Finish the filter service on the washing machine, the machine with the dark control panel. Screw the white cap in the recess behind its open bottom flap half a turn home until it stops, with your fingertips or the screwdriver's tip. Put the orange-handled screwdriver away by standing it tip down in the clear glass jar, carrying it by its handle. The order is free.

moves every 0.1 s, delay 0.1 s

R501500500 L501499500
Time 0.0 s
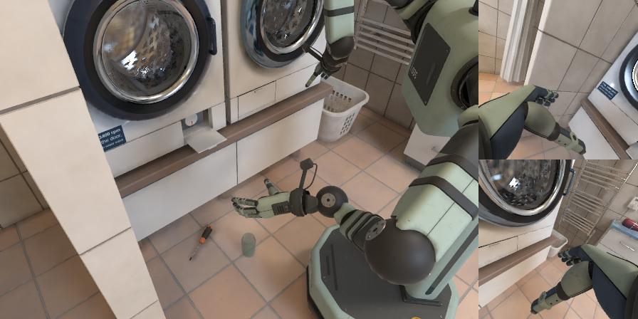C541 R567635505462588528559500580081t513490603i518589604m503590605r489590602e558531469 L509650389448534578580489558081t513510603i518411604m503411605r489410602e560600314

R501501500 L501500500
R501503500e500503500 L501503501e500503500
R501506501e501506501 L501506501e500507501
R501510501e501510501 L501509500e499510500
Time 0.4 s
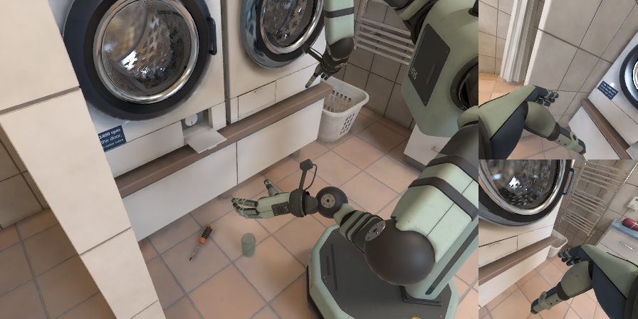C541 R567636505462588528559499580081t513490603i518589604m503590605r489590602e558533469 L509652389448534578580489558081t513510603i518411604m503411605r489410602e560601314

R501513500e500513501 L501512500e499513500
R501516500e500517500 L501516500e500517500
R501519500e500520500 L501519501e500520501
R501523500e499523500 L501522501e500522501
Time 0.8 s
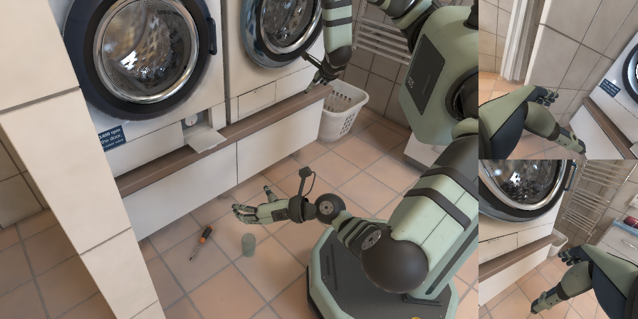C541 R567644505462588528559499580081t513490603i518589604m503590605r489590602e558540469 L509660389448534578580489558081t513510603i518411604m503411605r489410602e560608314

R501526500e497526500 L501525500e500524502
R501525501e497526500 L501525500e500523502
R501522501e499522500 L501522500e499521501
R501521500e500522500 L501521500e499521500
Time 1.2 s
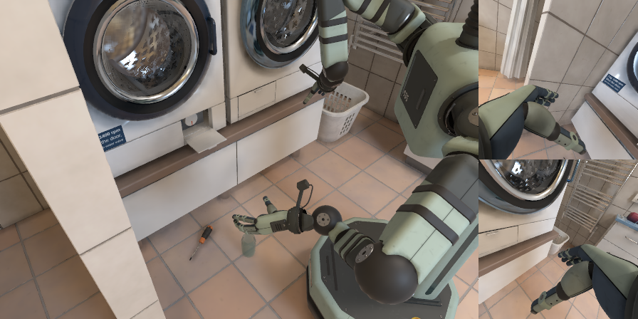C541 R567653505462588528559499580081t513490603i518589604m503590605r489590602e557550469 L509669389448534578580489558081t513510603i518411604m503411605r489410602e559618315

R501522500e500523500 L501522500e500522500
R501522500e499523500 L501522500e500522500
R501520501e500521501 L501520501e500521500
R501519500e501519501 L501518501e499520500
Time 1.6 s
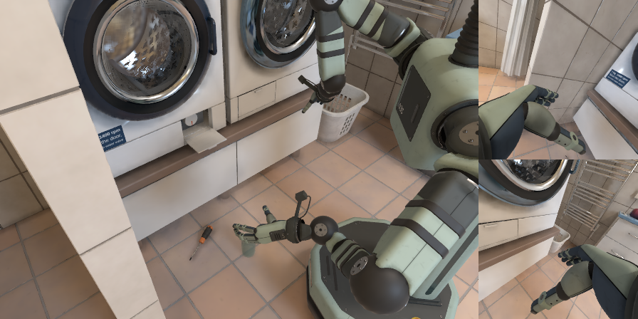C541 R567663505462588528559499580081t513490603i518589604m503590605r489590602e557559469 L509679389448534578580489558081t513510603i518411604m503411605r489410602e560627315

R501520500e501520500 L501519500e499520500
R501522500e500522500 L501521500e499521500
R500523501e499523500 L501522500e500522501
R500522501e499522501 L501521501e500522501
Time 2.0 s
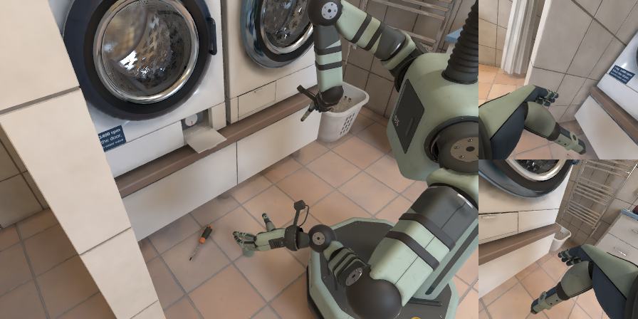C541 R567672505462588528559499580081t513490603i518589604m503590605r489590602e557569469 L509688388448534578580489558081t513510603i518411604m503411605r489410602e559636315

R501520500e500521500 L501520501e500521500
R501520500e501520500 L501520500e500521500
R501520500e501520500 L501519500e500521499
R501522500e500522501 L500521500e500521500
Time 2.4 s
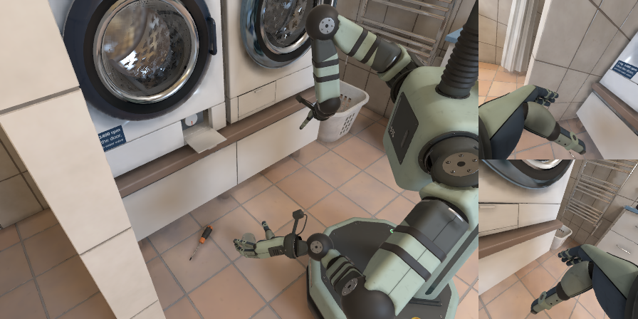C541 R567682505462588528559499580081t513490603i518589604m503590605r489590602e557577469 L509697389448534578580489558081t513510603i518411604m503411605r489410602e560645315

R501521500e500522501 L500521500e499521501
R501521500e500521501 L501521500e499521500
R501522500e500522500 L501521501e500522500
R501522500e500522500 L501521500e500522500
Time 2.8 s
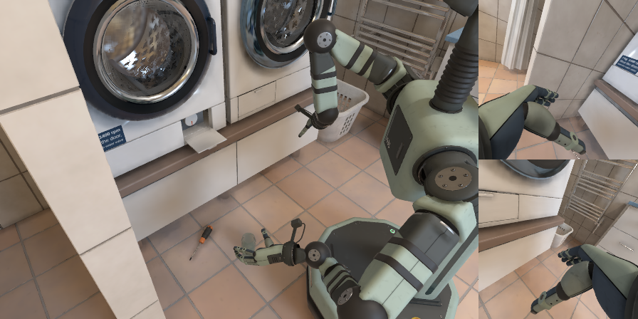C541 R567691505462588528559499580081t513490603i518589604m503590605r489590602e557587469 L509707389448534578580489558081t513510603i518411604m503411605r489410602e559654315

R500522501e500522500 L501522500e500522500
R500521501e500521501 L501521500e500521500
R501520500e500520501 L501520500e500521500
R501521500e500521500 L500520501e500521500
